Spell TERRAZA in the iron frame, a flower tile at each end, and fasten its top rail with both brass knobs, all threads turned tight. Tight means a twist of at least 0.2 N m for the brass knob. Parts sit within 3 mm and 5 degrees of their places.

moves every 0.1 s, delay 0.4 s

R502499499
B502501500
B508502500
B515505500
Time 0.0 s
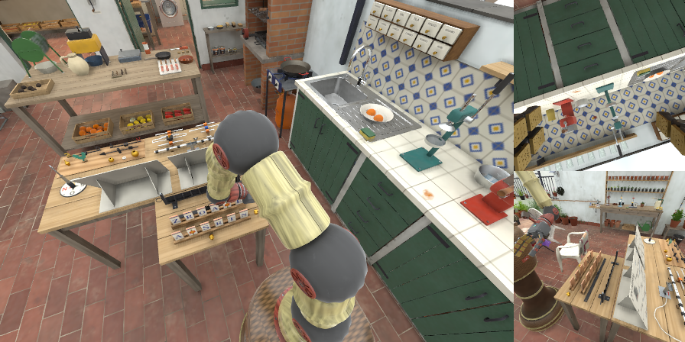C550 R523681380583542537472473592132e497560315

B522507500
B528509500
B532511500
R501498499 B535512500
B536512500
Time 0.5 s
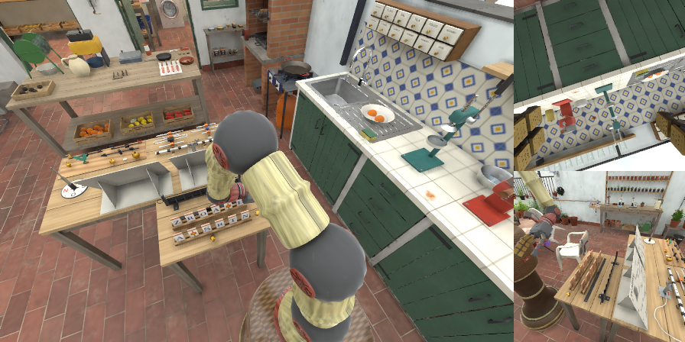C550 R523681381583542537472473592132e496561316

B535511500
B532510500
B527509500
B521507500
B515505500
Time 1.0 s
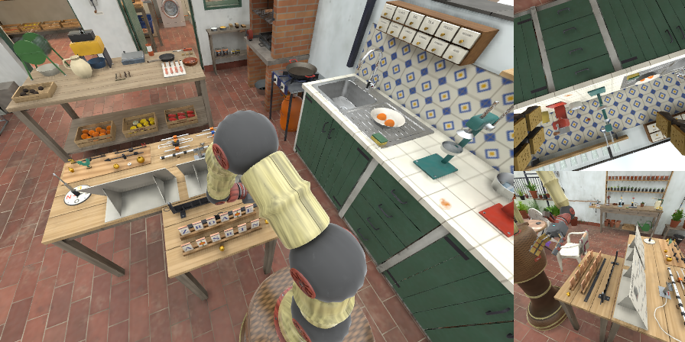C550 R523681380583542537472473592132e498560314

B508502500
hold
hold
hold
hold
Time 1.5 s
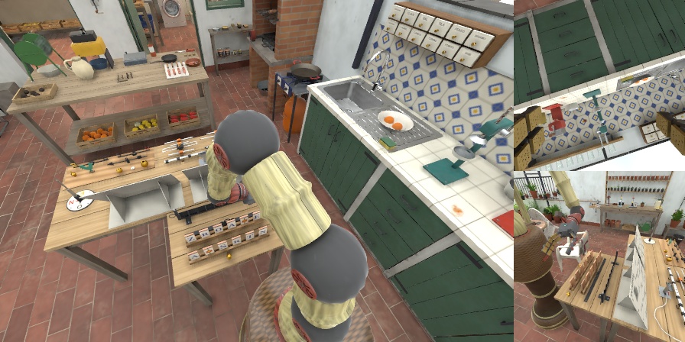C550 R524681379583542537472473592132e498560314

hold
hold
hold
hold
R489515500495499506460
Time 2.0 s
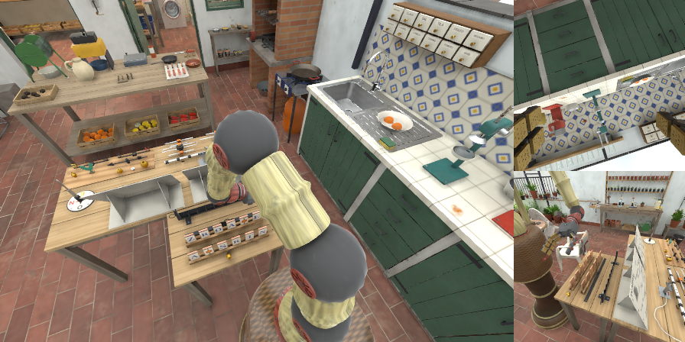C550 R523681380583542537472473592132e496560315

R475533501490498511460
R468540502488497513460
R468540502488497514500
R468540502488497515460
R469540501488496516460
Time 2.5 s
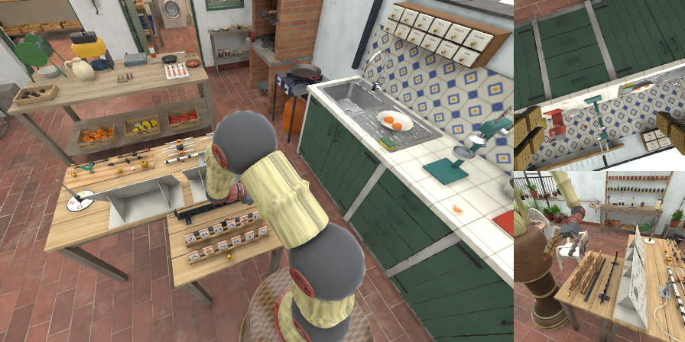C550 R519686380580548536473476593132e496561316

R469540501488496516460
R469540501489495516460
R468540501489495516460
R469538501489495516460
R474531501491496513460
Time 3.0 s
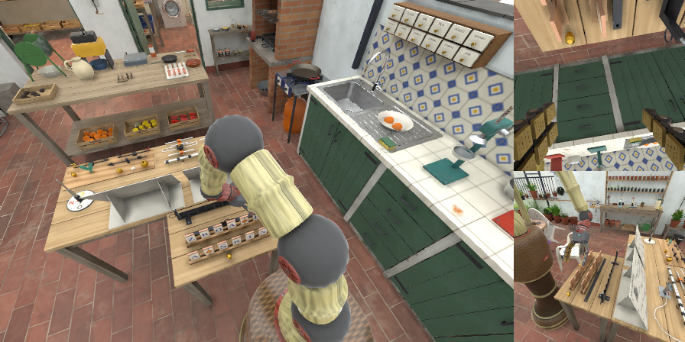C550 R502708381563573527471490595102e491567321

R482523501494497510460
R491512499497498507465
hold
hold
hold
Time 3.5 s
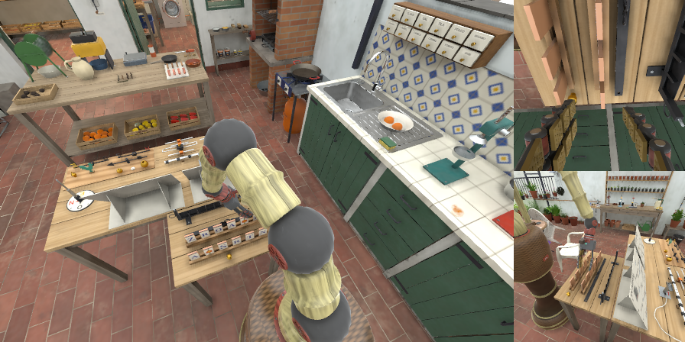C550 R485728382542589516465500594056e488575329

hold
hold
R502498500
hold
hold
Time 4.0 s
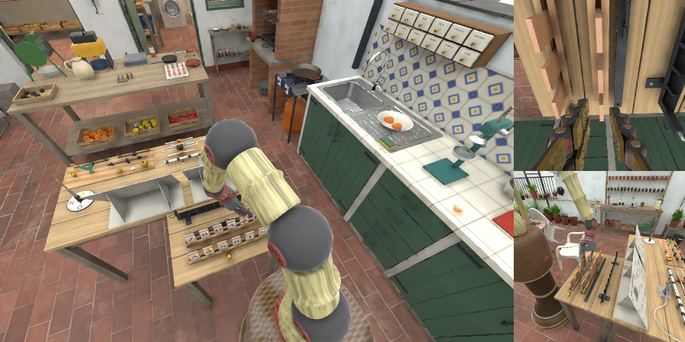C550 R484730382538591515464500593026e488576330

hold
R497516498500501500500
R493533497
R494538498
R497532500
R501527499
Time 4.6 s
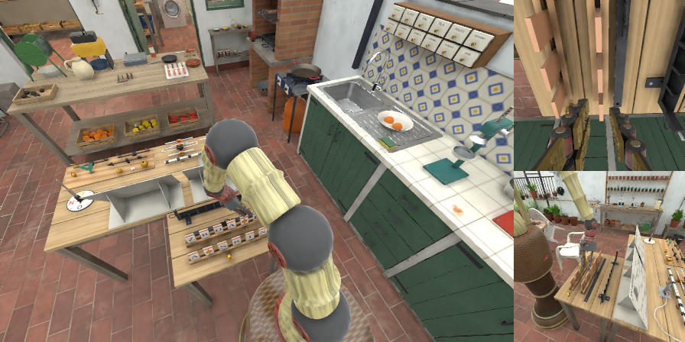C550 R484730382538591515464500593026e488575330

R503522498
R502511499
hold
hold
R501499499500500500474
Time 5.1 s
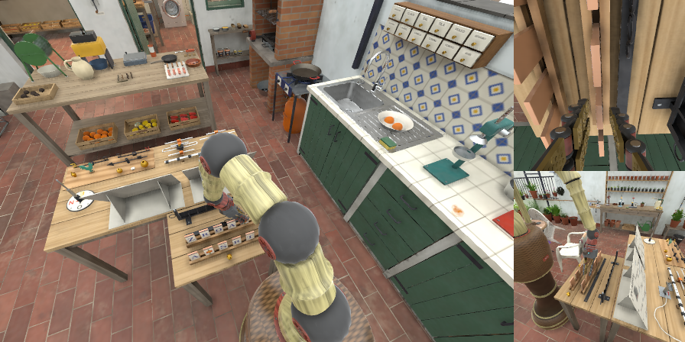C550 R482748381539591514465500594026e482590336

hold
hold
hold
hold
hold
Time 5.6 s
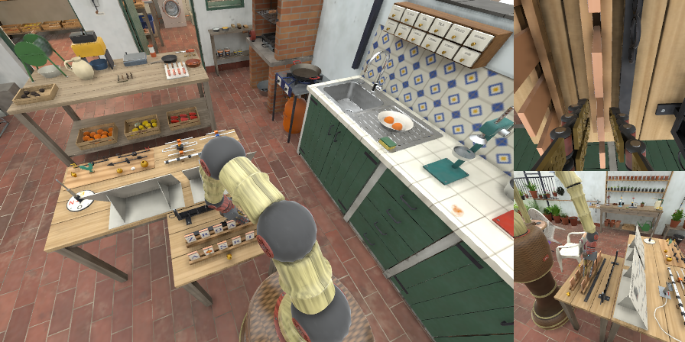C550 R481751381538591515465500594026e481593337

hold
hold
hold
hold
hold
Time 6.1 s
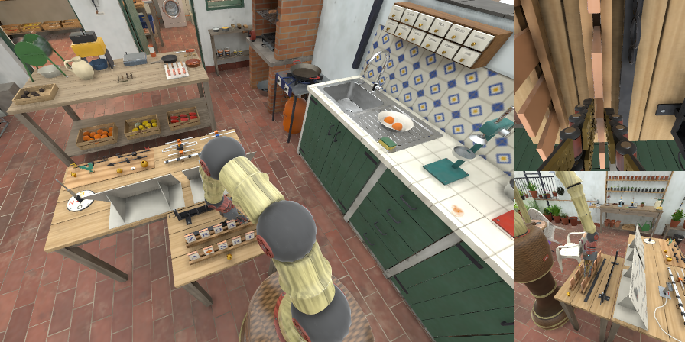C550 R481751381538591514465500594008e481593337

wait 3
R502498499
hold
hold
R502481499
R502463499
R501451500
R502448503
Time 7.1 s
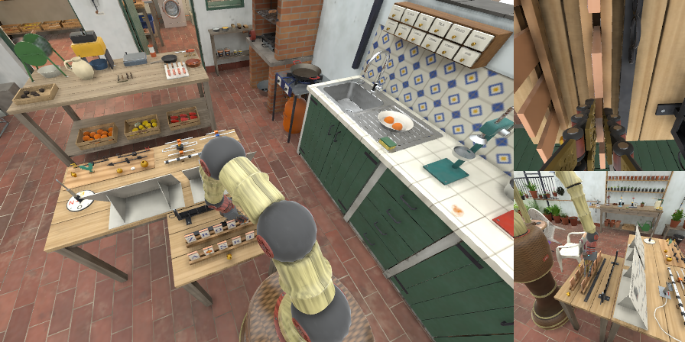C550 R482751381538591515465500594007e481593337

R502450513
R504456525
R506471539
R507485548
R508495552
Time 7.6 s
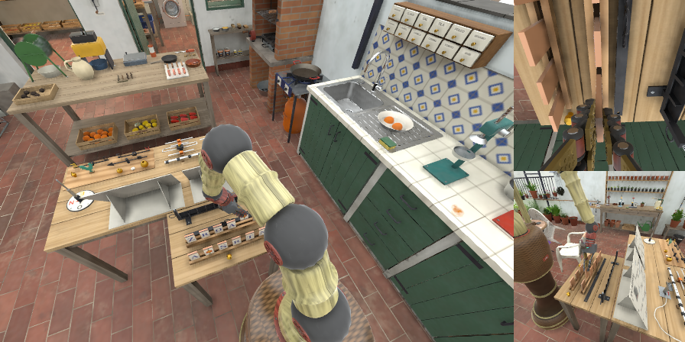C550 R482733382538591515464499593007e486578331

R507497552
R507498550
R507499546
R506503535
R505506522
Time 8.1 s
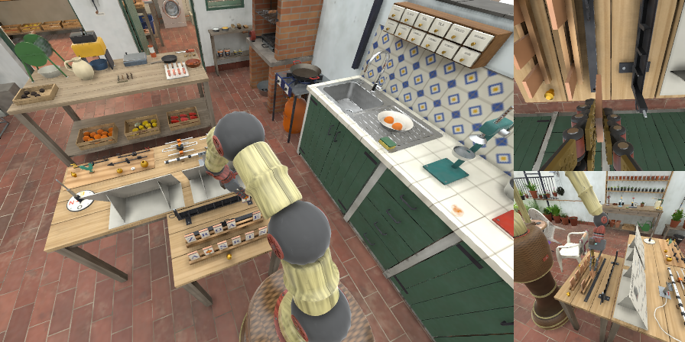C550 R484720402538591513465501594007e492575337

R502506509
R500503502
R500501499
hold
hold
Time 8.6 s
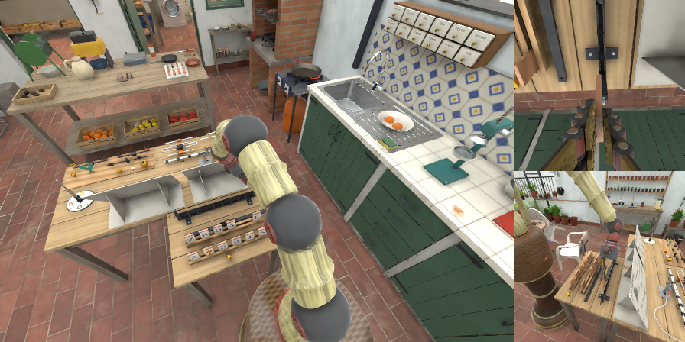C550 R487722423539591514465501594007e494585346

hold
R503511500
R504524501
R504530500
R502525500500500500500
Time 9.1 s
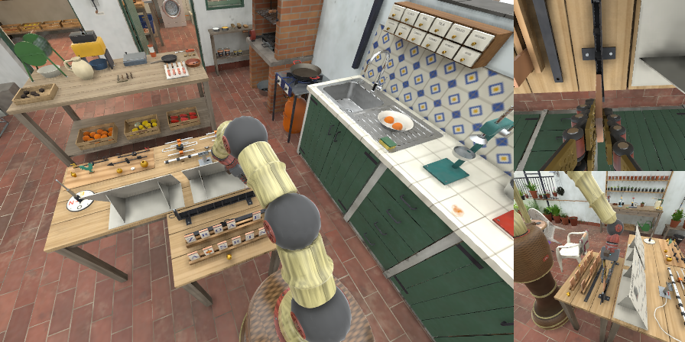C550 R487723424538591515465500594007e494586347

R502518499
R502513499
R501513499
R501516499
R501519499
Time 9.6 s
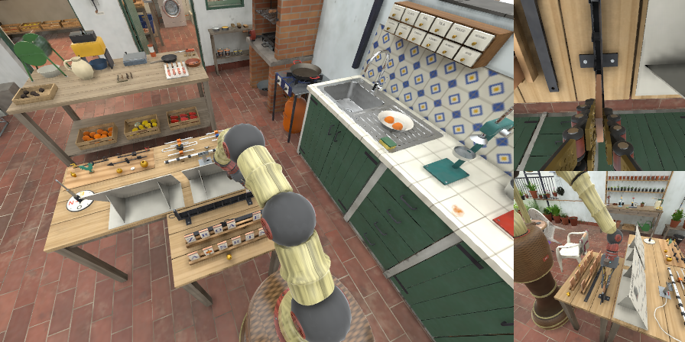C550 R488736425539591514465501594007e493594351

R501519499
R501511499
R501503499
hold
hold
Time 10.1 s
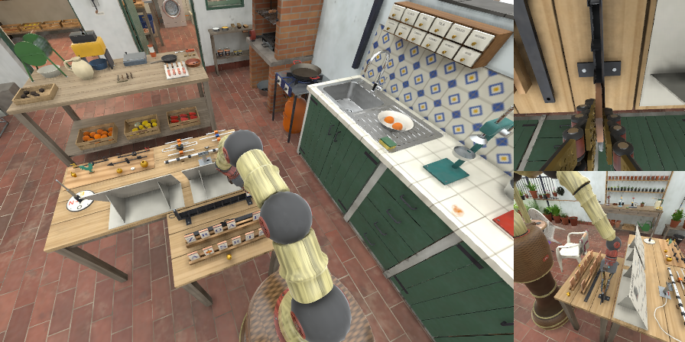C550 R488745425539591514465501594007e492602353

R501499499500500500519
hold
hold
hold
hold
R502498499
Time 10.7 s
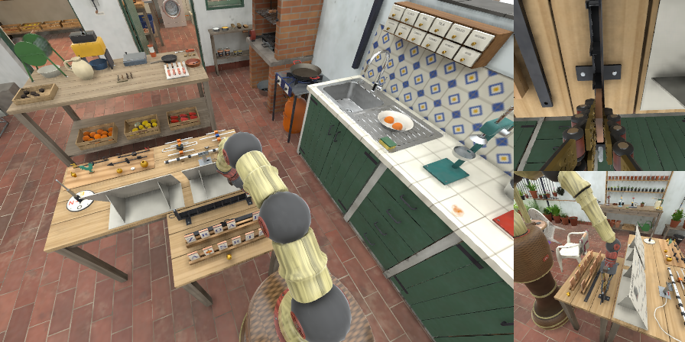C550 R488748425539591514465500594007e491604354

hold
hold
hold
hold
R501495499
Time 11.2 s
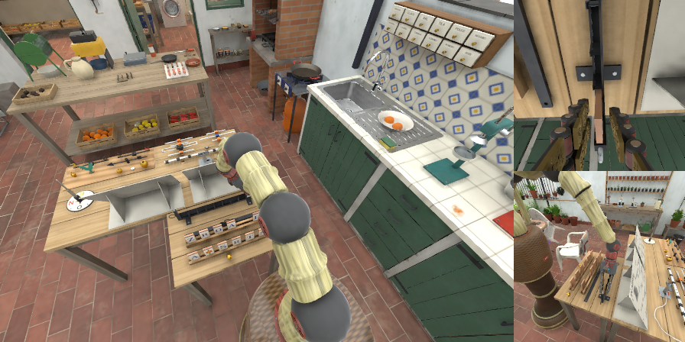C550 R488748425539591514465500594026e491604354

R500476498
R498457496500500501500
R492458485498500504500
R486473471496500508500
R479487460495500511500
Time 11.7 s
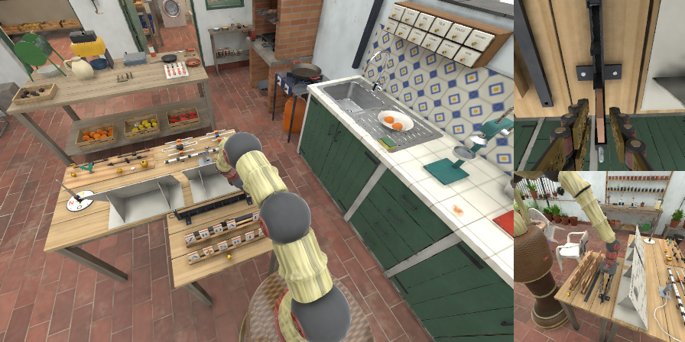C550 R488747425539591514465500594026e491604354

R474495453495500513500
R473500449494500514500
R473499449494500515500
R473499448494501515500
R473499449494500515500
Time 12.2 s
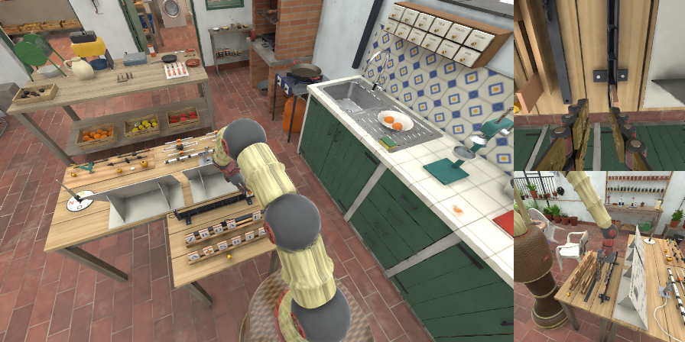C550 R482732414529595511464500593026e493586346

R473499449493500515500
R473499449493500515500
R473499450494500515500
R473499449494500515500
R473498449494500516500
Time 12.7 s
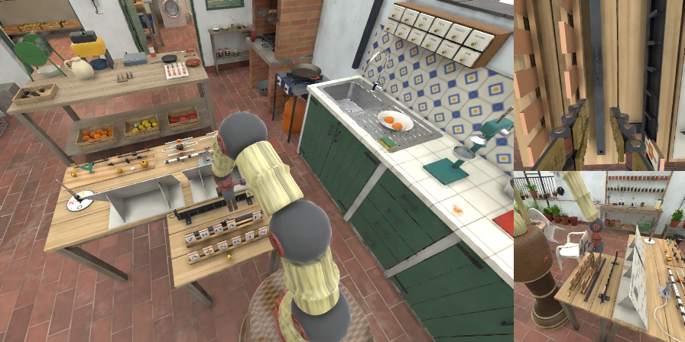C550 R467732387504600502464499593026e494575336

R474499450494500516500
R477503456494500515500
R481508464494500513500
R488517476496499509500
R493523486
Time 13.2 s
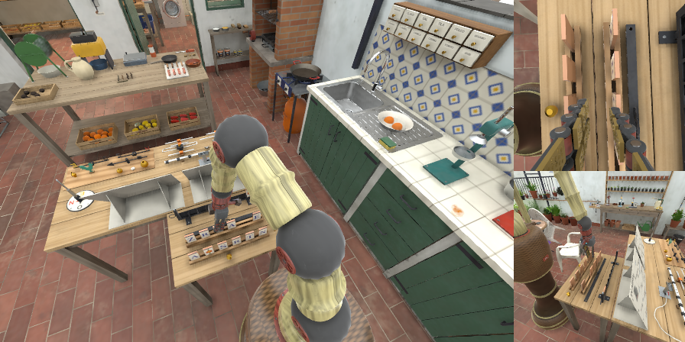C550 R452732360478597492464499593026e494571327

R497516493
R500505497
hold
hold
hold
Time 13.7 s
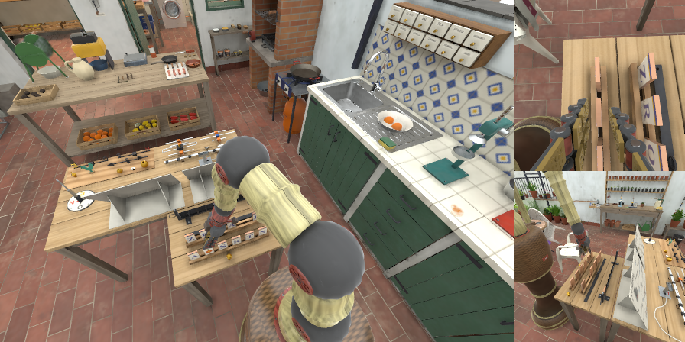C550 R442739344461591485464500593026e494580322

hold
R500514500500501500500
R500528500
R501531499e490529512
R501523500
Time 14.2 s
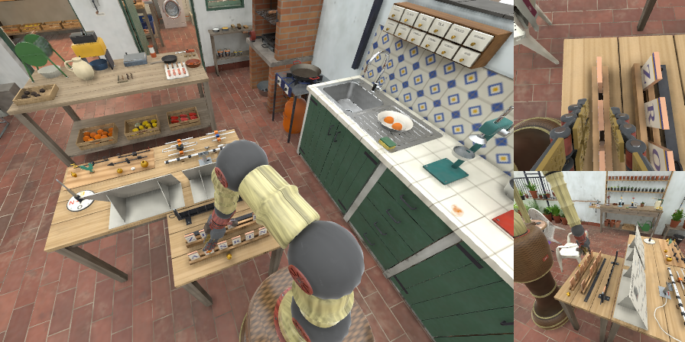C550 R442741343461591485464500593026e494582321

R502512499501501501500
hold
hold
R502498499500500500474
hold
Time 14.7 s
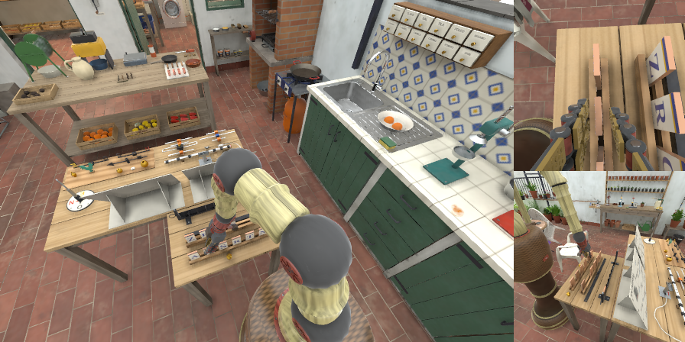C550 R442753343461591485464500593026e491592325

hold
hold
hold
hold
hold
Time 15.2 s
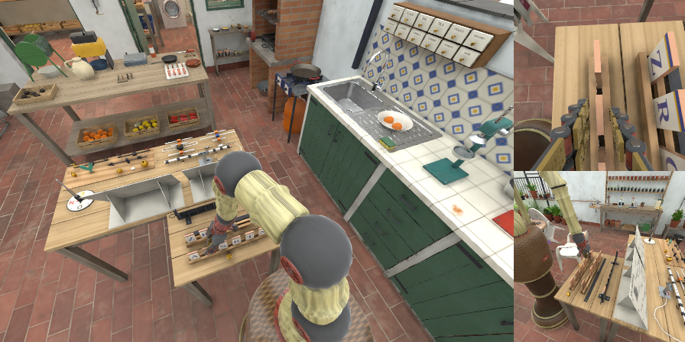C550 R442753344460591486465499594026e491593325

hold
hold
hold
hold
hold
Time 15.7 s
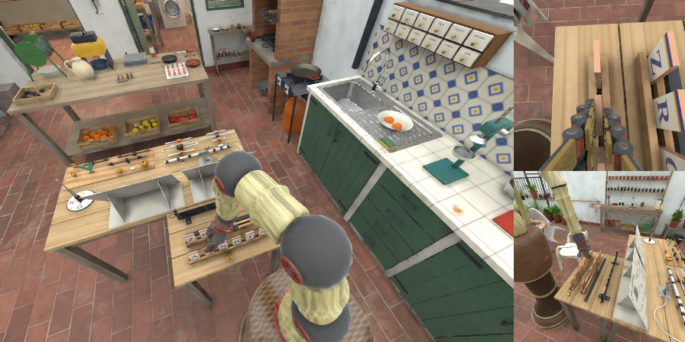C550 R442753343460591486465499594008e491593325

R501482500
R501464500
R501451500
R501448500
R496447506
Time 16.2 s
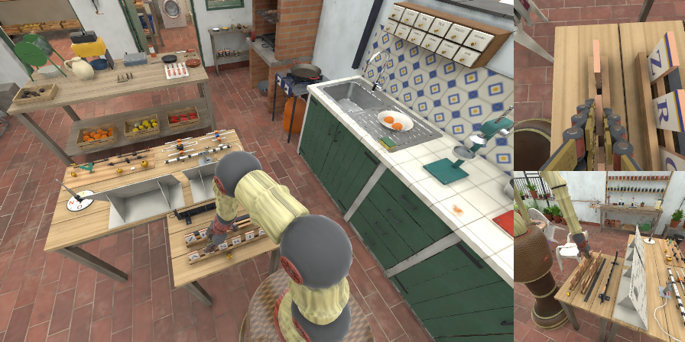C550 R442753343460591486465499594007e491593325

R489452514
R480465525
R472479535
R468490540
R468495541
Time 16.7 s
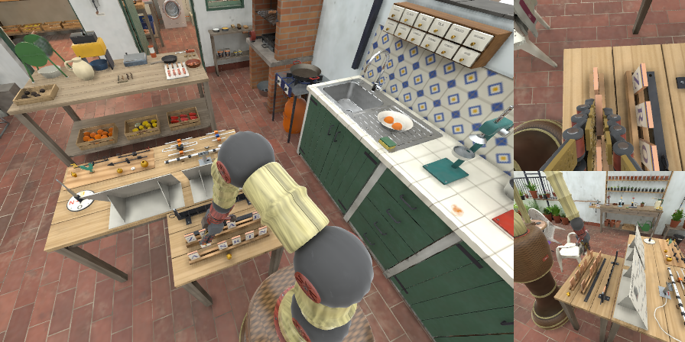C550 R440727346460591487465498594007e496573318

R468497540
R469497540
R469497540
R468497540
R468498539
